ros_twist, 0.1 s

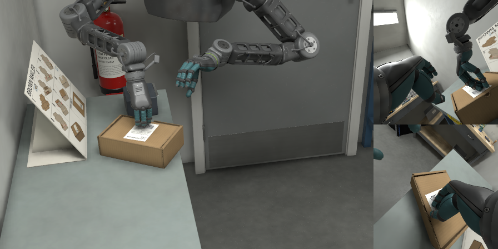R 538 97 908, -18 -16 -97, 74 63 -24, 12, tips 15 33 124, 21 60 125, 4 60 125, -13 61 122. L 462 212 1004, 78 -5 -62, -62 5 -78, 60, tips 15 -10 125, 21 -84 125, 4 -84 126, -12 -85 121. Base. Camera 2001 1033 1897, -76 -41 -51, -44 90 -5

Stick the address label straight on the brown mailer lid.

right_twist: {linear: {x: 0.000, y: 0.000, z: 0.000}, angular: {x: 0.00, y: 0.00, z: 0.00}}
right_gripper: {position: 0.012}
right_thumb: {thumb_x: 0.000, thumb_y: 0.000, thumb_z: 0.000}
right_index: {index_x: 0.000, index_y: 0.000, index_z: 0.000}
right_middle: {middle_x: 0.000, middle_y: 0.000, middle_z: 0.000}
right_ring: {ring_x: 0.000, ring_y: 0.000, ring_z: 0.000}
left_twist: {linear: {x: 0.009, y: 0.001, z: -0.001}, angular: {x: 0.00, y: 0.00, z: 0.00}}
left_gripper: {position: 0.060}
left_thumb: {thumb_x: 0.000, thumb_y: 0.000, thumb_z: 0.000}
left_index: {index_x: 0.000, index_y: 0.000, index_z: 0.000}
left_middle: {middle_x: 0.000, middle_y: 0.000, middle_z: 0.000}
left_ring: {ring_x: 0.000, ring_y: 0.000, ring_z: 0.000}
cmd_vel: {linear: {x: 0.000, y: 0.000}, angular: {z: 0.00}}
